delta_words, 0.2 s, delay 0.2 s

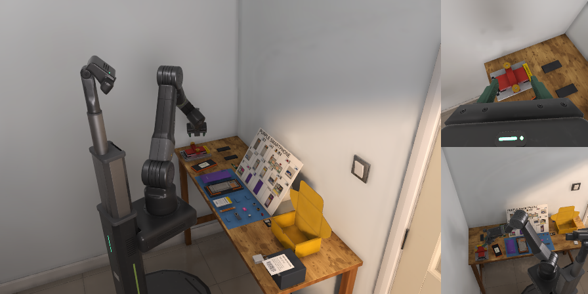R -152 1029 1988, -5 77 64, 100 0 9, 70. Base. Camera 1195, -1 49 87, 100 1 0

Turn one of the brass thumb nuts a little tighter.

done
